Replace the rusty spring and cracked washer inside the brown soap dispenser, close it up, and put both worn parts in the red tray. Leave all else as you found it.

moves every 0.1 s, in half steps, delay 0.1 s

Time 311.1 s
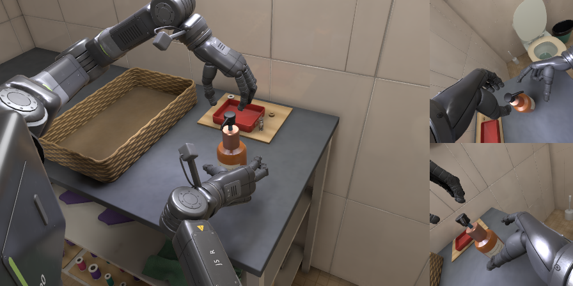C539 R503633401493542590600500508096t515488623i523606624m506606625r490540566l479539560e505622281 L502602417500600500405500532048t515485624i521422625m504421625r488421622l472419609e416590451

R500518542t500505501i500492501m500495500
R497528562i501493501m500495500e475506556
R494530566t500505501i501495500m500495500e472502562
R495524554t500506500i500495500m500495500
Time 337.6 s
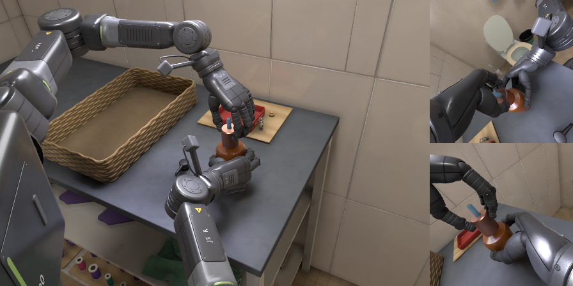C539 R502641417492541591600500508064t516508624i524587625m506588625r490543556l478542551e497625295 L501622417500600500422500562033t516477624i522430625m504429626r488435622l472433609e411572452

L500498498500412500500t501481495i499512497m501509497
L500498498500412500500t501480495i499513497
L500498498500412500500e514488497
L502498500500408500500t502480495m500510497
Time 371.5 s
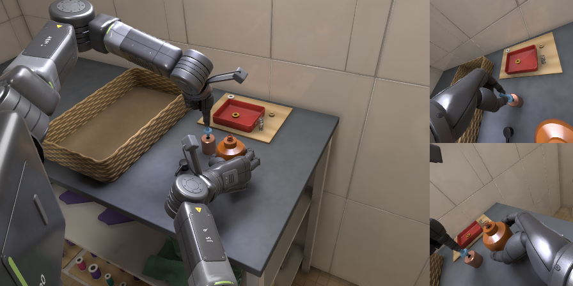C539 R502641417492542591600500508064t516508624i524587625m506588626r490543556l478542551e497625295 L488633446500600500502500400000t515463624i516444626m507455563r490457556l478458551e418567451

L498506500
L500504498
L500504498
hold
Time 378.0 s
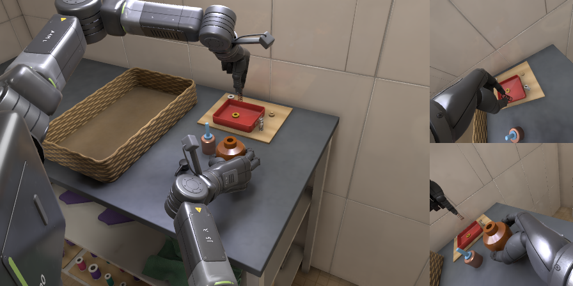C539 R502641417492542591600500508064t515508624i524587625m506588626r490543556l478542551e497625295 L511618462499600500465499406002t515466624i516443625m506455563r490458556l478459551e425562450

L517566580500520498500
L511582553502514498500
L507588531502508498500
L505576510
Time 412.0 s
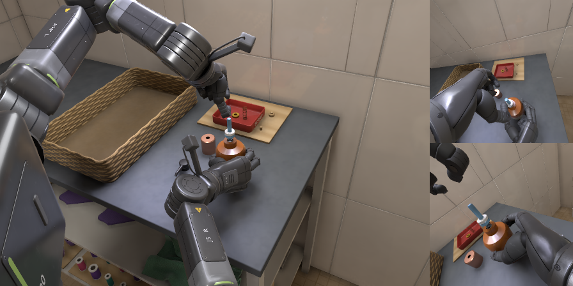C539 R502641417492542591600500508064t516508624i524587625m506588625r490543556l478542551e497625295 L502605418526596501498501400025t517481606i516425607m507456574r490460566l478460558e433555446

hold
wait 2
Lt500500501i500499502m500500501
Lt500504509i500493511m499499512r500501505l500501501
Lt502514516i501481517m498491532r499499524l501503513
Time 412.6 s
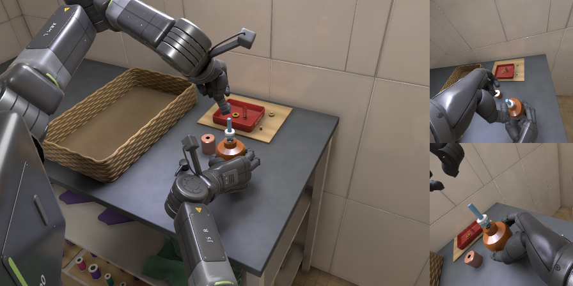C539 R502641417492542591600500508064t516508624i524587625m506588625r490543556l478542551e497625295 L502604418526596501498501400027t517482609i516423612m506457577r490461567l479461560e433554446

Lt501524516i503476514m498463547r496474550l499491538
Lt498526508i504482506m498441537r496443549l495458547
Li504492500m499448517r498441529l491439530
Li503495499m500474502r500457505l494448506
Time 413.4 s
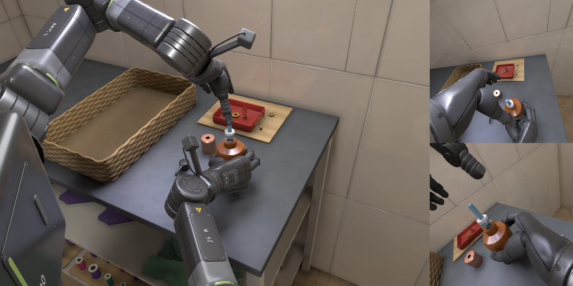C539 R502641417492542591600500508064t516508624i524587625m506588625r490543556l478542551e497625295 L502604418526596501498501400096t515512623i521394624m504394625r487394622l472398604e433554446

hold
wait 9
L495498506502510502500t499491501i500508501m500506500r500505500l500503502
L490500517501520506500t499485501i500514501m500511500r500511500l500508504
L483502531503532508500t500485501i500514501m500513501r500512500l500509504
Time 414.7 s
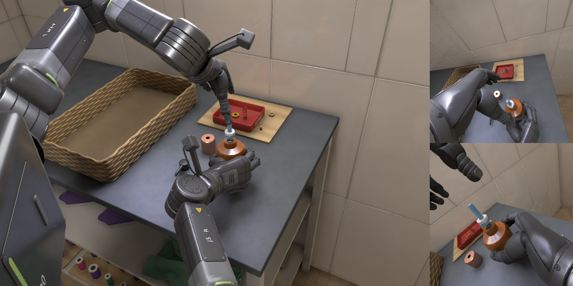C539 R502641417492542591600500508064t516508624i524587625m506588625r490543556l478542551e497625295 L501604420524597500491502400088t515504624i521403625m504399625r487399622l472399604e430556447

L478502540505542510500t500488500i500512500m500513500r500511500l501508504
L476502548507550511500t500495500i500510500m500512500r500512500l501506503
L475504550507554513500t500494500i500504500m500510500r500511500l500510502
L473504550509554513500t500495500i500504500m500505500r500505500
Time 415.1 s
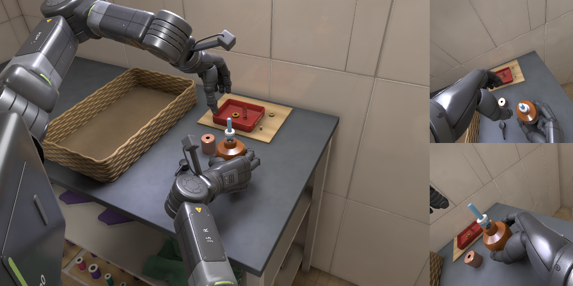C539 R502641417492542591600500508064t516508624i524587625m506588625r490543556l478542551e497625295 L497605428517598497464503407064t515493624i521415625m504413625r487412622l473408608e417562451

L475504550509554513500t500497500i500501500m500499500r500503500
L476508548507554513500t500494500i500505500m501500500
L476516546507552513500t500500499i500501500m500501500
L478532540507546511500t500496500i500502500m500503500
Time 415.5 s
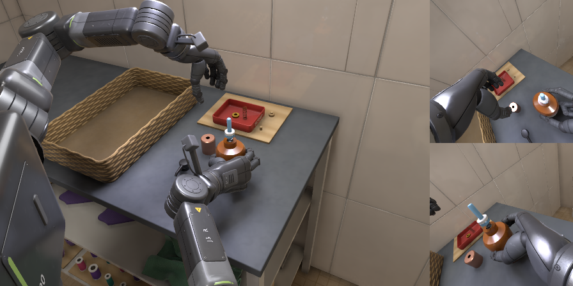C539 R502641417492542591600500508064t516508624i524587625m506588625r490543556l478542551e497625295 L491607439507600497431502427055t515487624i521419625m504416625r487417622l472415609e401573451

L483550533505538508500t500502500i500499500m500502500
L488576523503526506500
L493594513504516504500
L498600504e485516493
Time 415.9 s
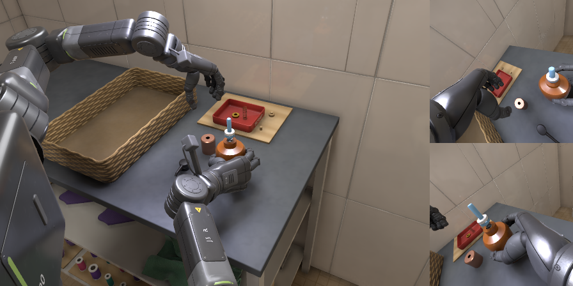C539 R502641417492542591600500508064t516508624i524587625m506588625r490543556l478542551e497625295 L488620445501600499416500446055t515488624i521418625m504418625r487417622l472415609e391580449

L500596500
L500578498
L498562498500500500500
L500542498
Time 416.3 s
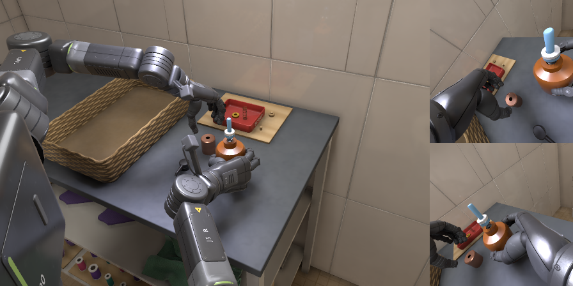C539 R502641417492542591600500508064t516508624i524587625m506588625r490543556l478542551e497625295 L487638446500600500415500448056t515489624i521418625m504418625r487417622l472415609e389582449

L500526498
Le504494502
L500502498
hold
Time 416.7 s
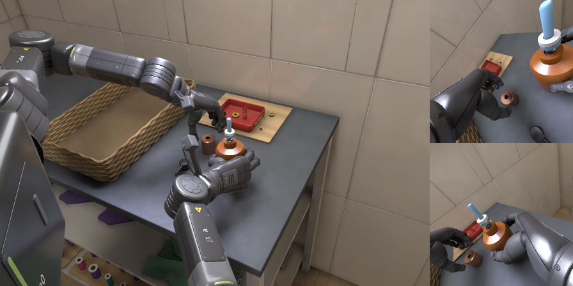C539 R502641417492542591600500508064t516508624i524587625m506588625r490543556l478542551e497625295 L487643446500600500415500448056t515489624i521418625m504418625r487417622l472415609e390581449

L502498498
hold
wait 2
L500514496t500495500i500505500m500505500r500505500l500506500
L499528494
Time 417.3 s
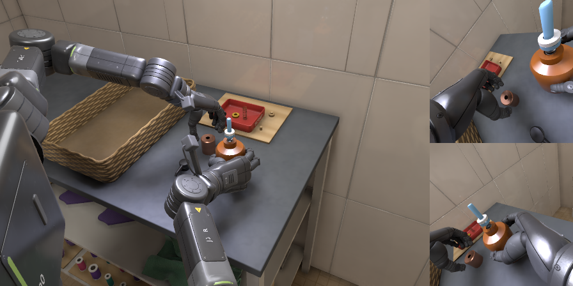C539 R502641417492542591600500508064t516508624i524587625m506588625r490543556l478542551e497625295 L487644446500600500415500448055t515489624i521418625m504418625r487417622l472415609e390581449

L499532494t500495500i500505500m500505500r500505500l500506500
L500524496t500496500i500505500m500505500r500505500l500506500
L500512496t500496500i500505500m500505500r500505500l500506500
Lt500496500i500505500m500505500r500505500l501506500
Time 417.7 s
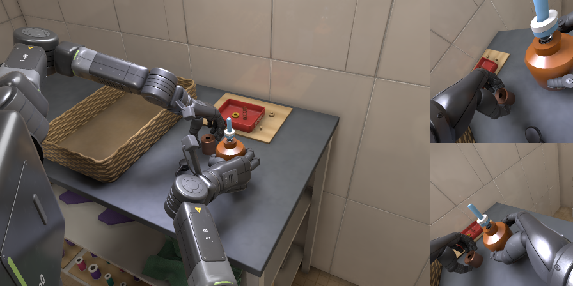C539 R502641417492542591600500508064t516508624i524587625m506588625r490543556l478542551e497625295 L487650445500600500415500448041t515482624i521426626m504426625r487425622l472425609e392580450

L500498498t500496500i500505500m500505500r500505500l501506500
Lt500496500i500505500m500505500r500505500l500505500
Lt500501500i500506500m500501500r500505500l500505500
L500496498t500495499i500503499m500501499r500505500l500502500
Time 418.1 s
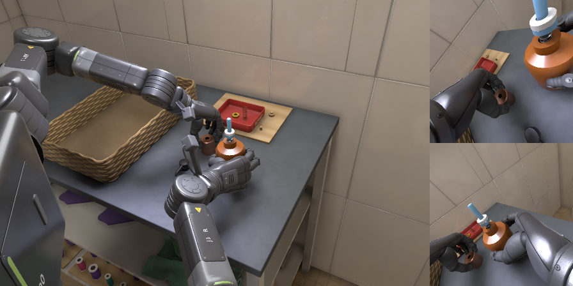C539 R502641417492542591600500508064t516508624i524587625m506588625r490543556l478542551e497625295 L487650445500600500415500448035t515480625i521430626m504430626r487430622l472431609e392580450

L500478498500492500500t501485497i500506498m500503499r500504500
L500456498500482500500t502475494i500509497m500505498
L502428498500470500500i500511497m500506498
L502406498500460500500i500513497m500508498r500502500l500502500
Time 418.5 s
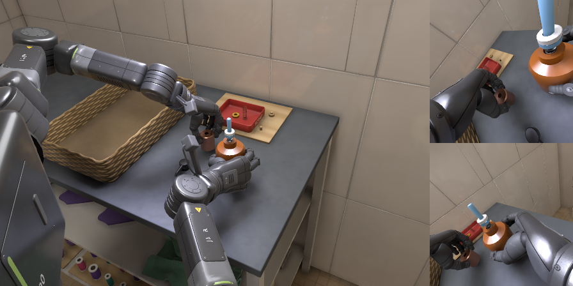C539 R502641417492542591600500508064t516508624i524587625m506588625r490543556l478542551e497625295 L487644445500600500419500441033t515477624i521430625m504429625r488435622l473433609e392580450

Rt502549486i497475496m500475494 L502390496500454500500m500509498
L502384496500450502500m500509497
L505384490502444502500t502479494
L510386481502440502500
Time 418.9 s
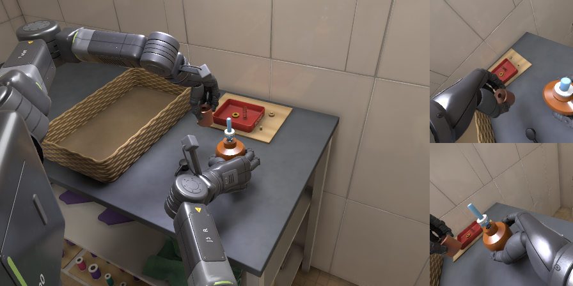C539 R502641417492542591600500508064t516508624i524587625m507587625r490543556l478542551e497625295 L487622445500600499443500418032t515477624i522431625m504430625r488437622l472435609e397577451

L519392466500432502500
L526402452500426502500e621420489
L536428435500426502500e629406471
L541454421500426502500e623388451
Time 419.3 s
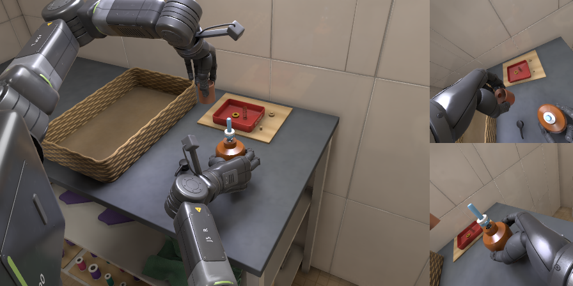C539 R502641417492542591600500508064t516508624i524587625m507587625r490543556l478542551e497625295 L491602437500600499488499401032t516477624i522431625m503430625r488437622l472435609e417565451

L544478414502428500500e620392432
L544492416502434500500e607414427
L534514435500450500500e582450441
L522534460500468500500e552476460
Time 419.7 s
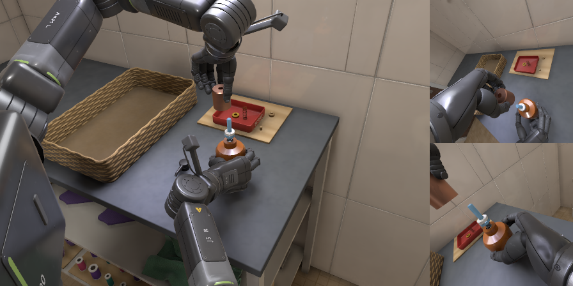C539 R502641417492542591600500508064t516508624i524587625m507587625r490543556l478542551e497625295 L500599421500600500536500407032t516477624i522431625m503430625r488437622l472435609e442544439

L508548483e527500484
L503552494e516516499
L500544498t500486497i499510498m501507498e510518505
L500530498
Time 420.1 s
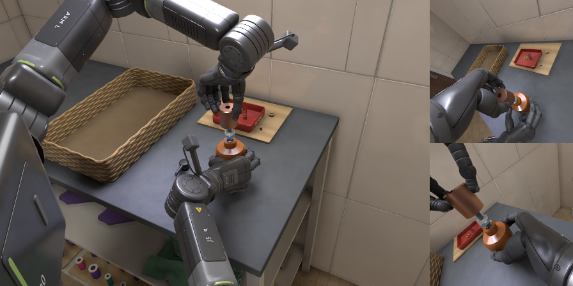C539 R502641417492542591600500508064t516508624i524587625m507587625r490543556l478542551e497625295 L502609418500600500544500410032t516477624i522431625m503430625r488437622l472435609e450543434

L498512498500500500500
Lt500485497
hold
hold
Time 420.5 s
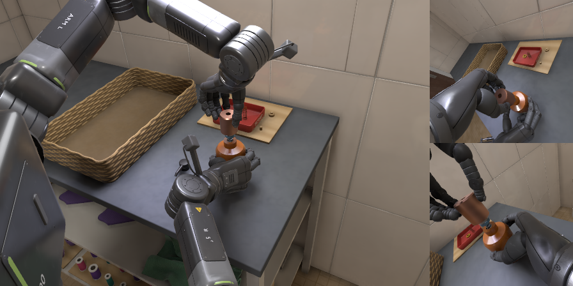C539 R502641417492542591600500508064t516508624i524587625m507587625r490543556l478542551e497625295 L502612418500600500545500410033t515478624i522431626m504430625r488437622l472435609e451544435

hold
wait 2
L500502498
L502508498
L500512498
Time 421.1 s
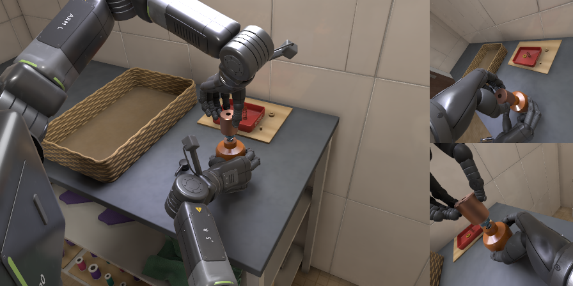C539 R502641417492542591600500508064t516508624i524587625m507587625r490543556l478542551e497625295 L503612418500600500544500410033t515478624i522431626m504430625r488437622l472435609e451544435

L500512498
L498510498
L498508498
L498504498
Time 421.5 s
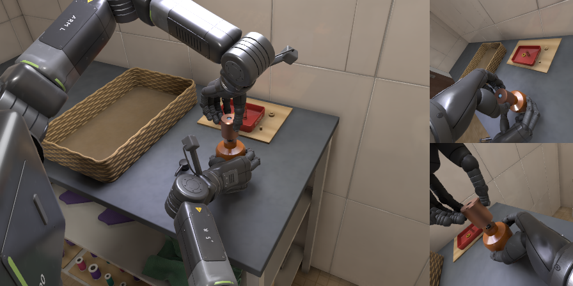C539 R502641417492542591600500508064t516508624i524587625m507587625r490543556l478542551e497625295 L503615418500600500544500410033t515478624i522431626m504430625r488437622l472435609e452546435

hold
hold
hold
L498506498
L498514500
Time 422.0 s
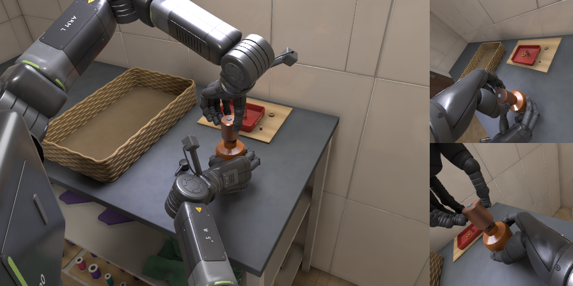C539 R502641417492542591600500508064t516508624i524587625m507587625r490543556l478542551e497625295 L503616418500600500544500410033t515478624i522431626m504430625r488437622l472435609e452546435

L498516500
L498512498
L498510498
L498506498
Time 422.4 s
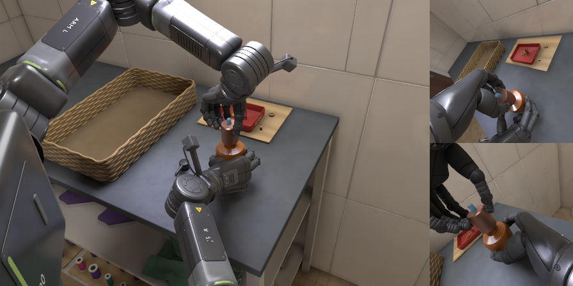C539 R502641417492542591600500508064t516508624i524587625m507587625r490543556l478542551e497625295 L503619418500600500544500410033t515478624i522431626m504430625r488437622l472435609e453547435

hold
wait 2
L500500498t502484496i498509497
L500504498
L498506498500508500500
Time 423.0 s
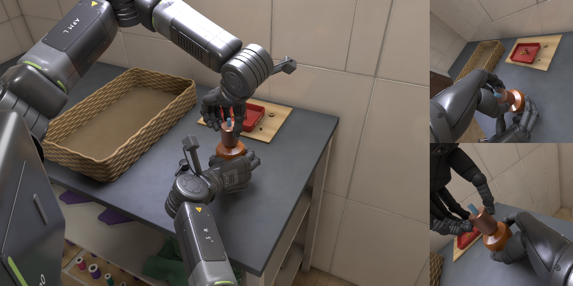C539 R502641417492542591600500508064t516508624i524587625m507587625r490543556l478542551e497625295 L503620418500600500544500410033t515478624i521431626m504430625r488437622l472435609e453548435

L498504498500518500500
L498500498500538498500
L500498496500560498500t500483496i500510498e466494517
L500498496500582500500
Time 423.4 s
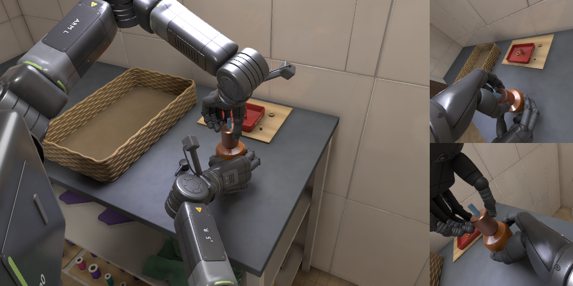C539 R502641417492542591600500508064t516508624i524587625m507587625r490543556l478542551e497625295 L503622418500600500532500405033t516478624i520430625m504430625r488437622l472435609e451549436

L501498494500600500500
L499498494500608500500e409550556
L499498494500610500500
L498498496500608500500t500480495i500512497m501507498
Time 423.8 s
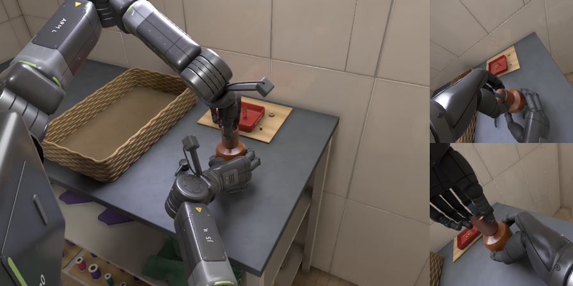C539 R502641417492542591600500508064t516508624i524587625m507587625r490543556l478542551e497625295 L503622418500600500466500406033t516478624i520430625m504430625r488437622l472435609e438552444

L498498496500608498500t500478495i500513497m501508498
L498498496500606498500
L498498496500600500500t500478494
L498498496500594500500
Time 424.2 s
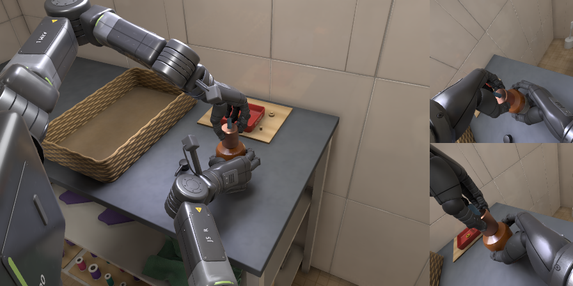C539 R502641417493542591600500508064t516508624i524587625m507587625r490543556l478542551e497625295 L503622417500600500410500455032t516478624i521431625m504430625r488437622l472435609e416565451

L498498498500588500500
L498498498500586498500
L498498498500586498500
L498498498500586500500
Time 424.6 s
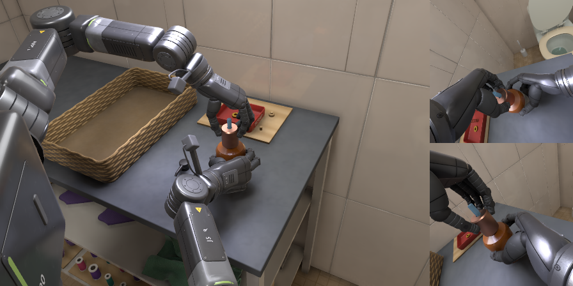C539 R502641417493542591600500508064t516508624i524587625m507587625r490543556l478542551e497625295 L502622417500600500402500518032t516478624i521431625m504430626r488437622l472435609e407571452

L498498500500590500500
L498500500500594500500e548500502
L498500498500600500500
L498500498502606500500
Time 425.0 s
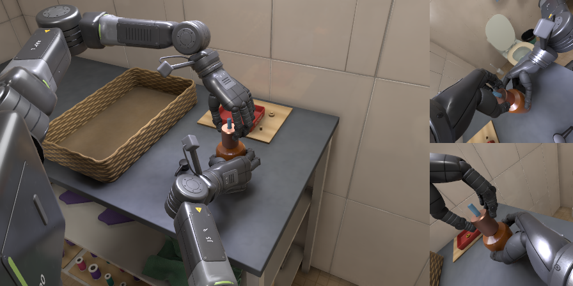C539 R502641417493542591600500508064t516508624i524587625m507587625r490543556l478542551e497625295 L502622417500600500431500572032t516477624i521431626m504430626r488437622l472435609e412570452

L498498498502604500500t498478494m501508497
L498498498500586502500
L498498498500560502500
Ri498476497m499475495 L498498498502532502500
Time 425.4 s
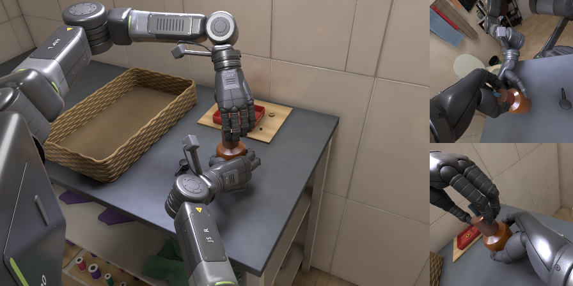C539 R502641417493542591600500508064t516508624i524587625m507587625r490543556l478542551e497625295 L501622417501600499497501600032t516478624i521431626m505430625r488437622l472435609e430569450

hold
hold
L500498498502496500500t499481495i499511497m500507497
L502498498500486500500t500492499i500505499m500503499
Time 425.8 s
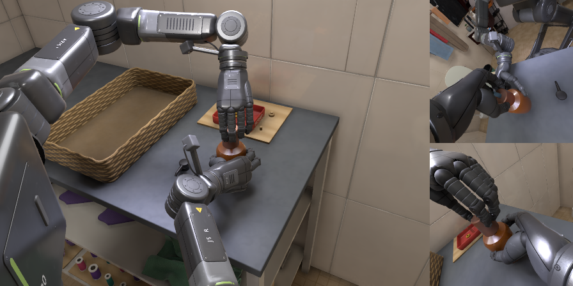C539 R502641417493542591600500508064t516508624i524587625m506587625r490543556l478542551e497625295 L501622417500600500506500600032t515478624i521431626m505430625r488437622l472435609e431569450

L502498498500460500500t500501500i500499500m500500501
L500498498502434500500i500499500m500499500r500499500l500499500
L500500498502412500500t500501500i500498500m500498500r500497500l500497500e423508513
L498498496500400500500t500502500i500498500m500498500r500496500l500496500
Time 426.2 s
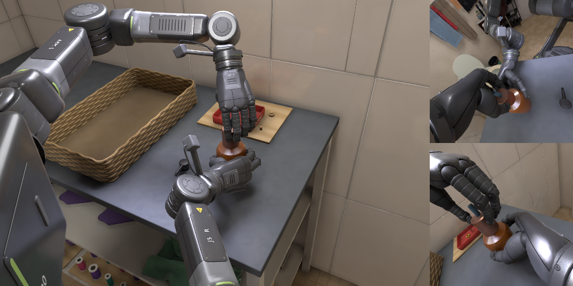C539 R502641417492542591600500508064t516508624i524587625m506588625r490543556l478542551e497625295 L502622417500600500479500598036t515480624i521429626m505428626r488437622l472435609e425570451

L498498496500398500500t501504500i500496500m500496500r500494500l500494500
L498498496500404500500t500505500i500494500m500495500r500489500l500489500
L500496496500410500500t500503500i500496500r500490500l500490500
L500498496498412500500t500501500m499498500
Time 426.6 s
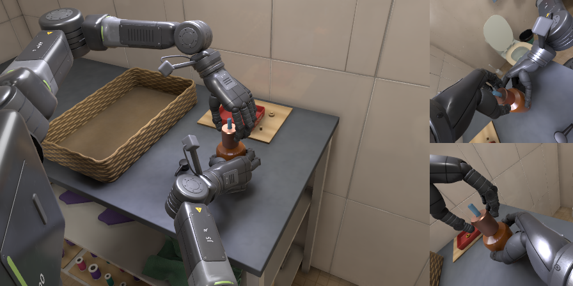C539 R502641417493542591600500508064t516508624i524587625m506588625r490543556l478542551e497625295 L502622417500600501422499562044t515483624i521424626m505424626r487429622l472427609e410572452

L502498496500414498500
L502498498500412500500t500499500
Re500500504 L502498498500412500500e524484500
L502498498500408500500
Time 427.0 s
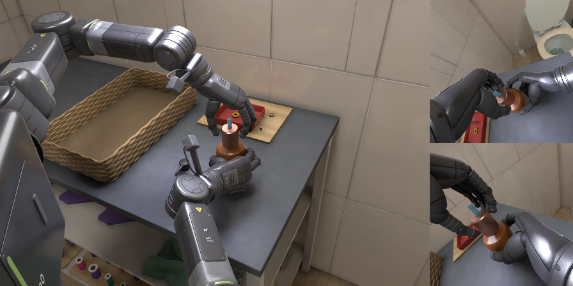C539 R502641417493542591600500508064t516508624i524587625m506588625r490543556l478542551e497625295 L502622417499600500400499498046t515484624i521423626m504422626r487423622l472421609e409572452

L504496498500402500500
L504498498500396500500
L502498500502390500500e606458481
L502498500502390500500
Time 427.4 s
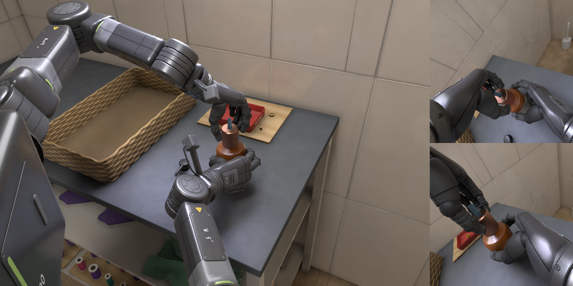C539 R502641417493542591600500508064t516508624i524587625m506588625r490543556l478542551e497625295 L503622417500600499419500441046t515483624i521423626m504422626r487423622l472421609e420568451

L502498500502388502500
L500500500500390502500e600478461
L498500500500390502500e587454451
L498498500500398502500e569446452
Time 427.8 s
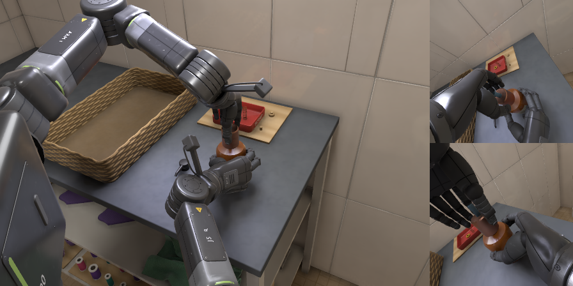C539 R502641417492542591600500508064t516508624i524587625m506588625r490543556l478542551e497625295 L503622418501600500483500401046t515483624i521423626m504422626r487423622l472421609e442561445

L498496498500416502500e550460460
L498496498500444500500
L498498500500472500500
hold
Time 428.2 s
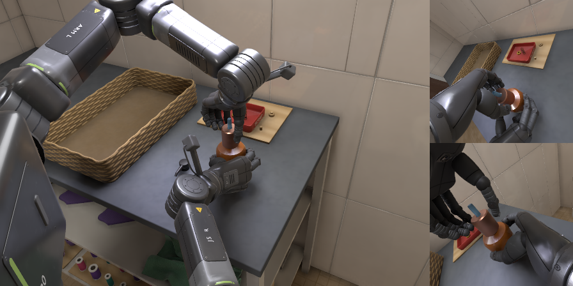C539 R502641417492542591600500508064t516508624i524587625m507588625r490543556l478542551e497625295 L503622418500600500542500409046t515483624i521423626m504422626r487423622l472421609e453553437

hold
hold
L498498496500506500500t500495500i500506500m500506500r500505500l500506500
L498498496502510500500
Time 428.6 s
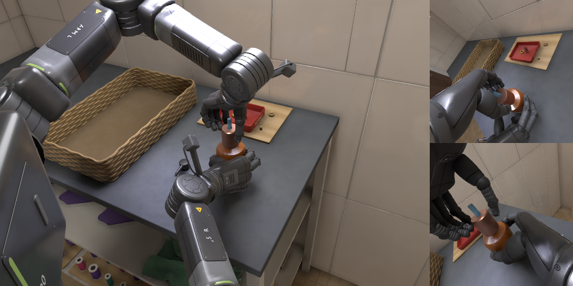C539 R502641417492542591600500508064t516508624i524587625m507588625r490543556l478542551e497625295 L503622418500600500545500411046t515483624i521423626m504422626r487423622l472421609e453554437

L498496498502510500500t500495500i500506500m500506500r500505500l500506500
L500496498500510500500t500496500i500507500m500506500r500506500l500505500
L500498498500516500500t500500499i500502499m500501499r500506500l500506500
L498498496500524500500t500491498i500506498m500503498r500506500e488492505
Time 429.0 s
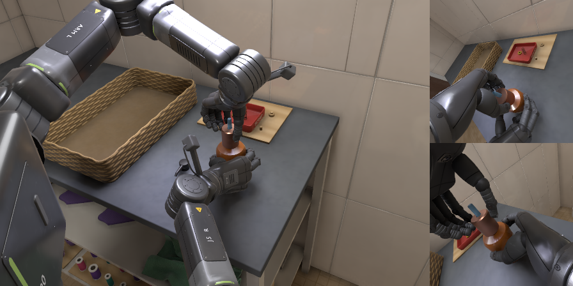C539 R502641417492542591600500508064t516508624i524587625m506588625r490543556l478542551e497625295 L503622418500600500537500407035t515479625i521429626m504429626r487430622l472429609e452554438

L498498496500544500500t501482496i500509497m500505498
L498498496500568500500t501477494i499513497m501507498
L498496496500594500500t500482496i499511498m501506499
L498496496500610500500t500486497i499509498l500501500e410514544
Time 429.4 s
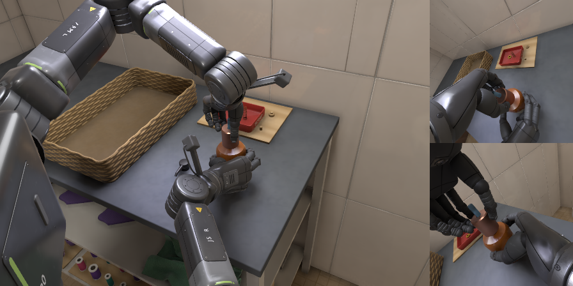C539 R502641417492542591600500508064t516508624i524587625m506588625r490543556l478542551e497625295 L503622418500600500509500400033t516477624i521429625m504429625r488435622l472432609e448553440

L498498496498620500500
L496498496498620500500t500483496i500510498m500506498e377562547
L496498498500616498500t501481495i500511498m500507498
L496498498500610498500t501479494i500512497
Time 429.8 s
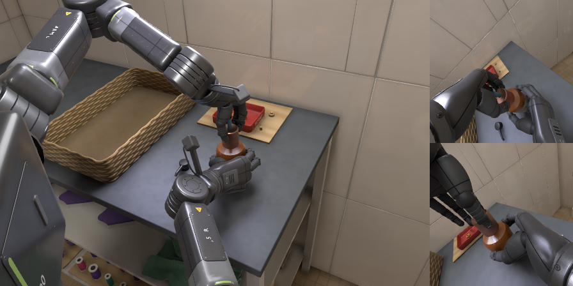C539 R502641417493542591600500508064t516508624i524587625m506588625r490543556l478542551e497625295 L503622417499600499434499425033t516477624i521430625m504429626r488435622l472433609e427560449

L498498496500602498500i499512497
L498498498500592500500
L500498498500588500500
L500498498500586500500
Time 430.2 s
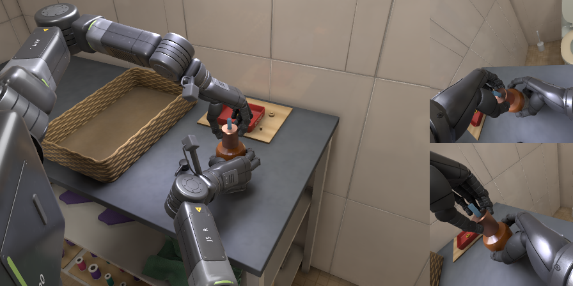C539 R502641417493542591600500508064t516508624i524587625m506588625r490543556l478542551e497625295 L502622417499600500400499495032t516477624i521430625m503429626r488435622l472433609e407571452

L500498500500586500500
L500498500500586500500
L500498500500588500500
L500498498500590500500
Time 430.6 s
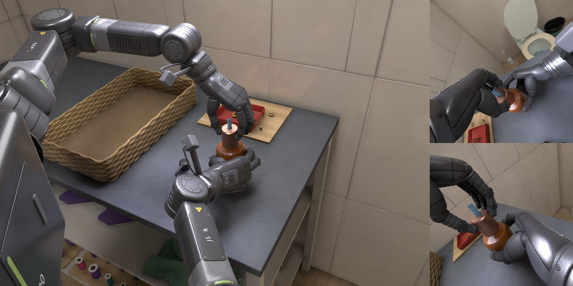C539 R502641417493542591600500508064t516508624i524587625m506588625r490543556l478542551e497625295 L502622417500600501412500547032t517477624i521430625m503429626r488435622l472433609e408572452

Re500500502 L500498498500598502500t498479494e564500498
L500498498500610502500
L500498498498608502500
L502496498498590502500
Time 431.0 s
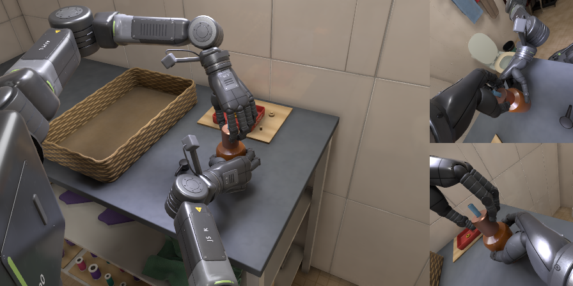C539 R502641417493542591600500508064t516508624i524587625m506588625r490543556l478542551e497625295 L501622418500600501461499592032t516476624i521430625m503429626r488435622l472433609e420571452

L500496496500560502500
L500496496502530500500
L498498496
L498498496500502502500
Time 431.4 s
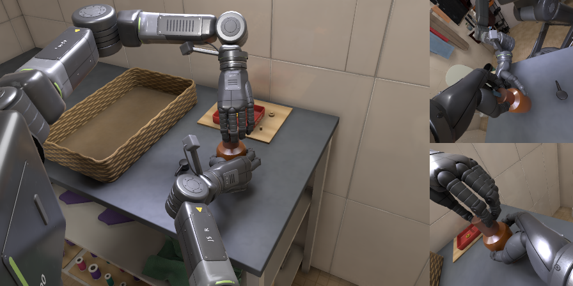C539 R502641417493542591600500508064t516508624i524587625m506588625r490543556l478542551e497625295 L502622418501600500505500600032t516476624i521430625m503429626r488435622l472433609e431571450

hold
hold
L499496494502496502500t498484496i499510498m501506498
L499498494502486502500t499494499i500504499m500502499e488494503
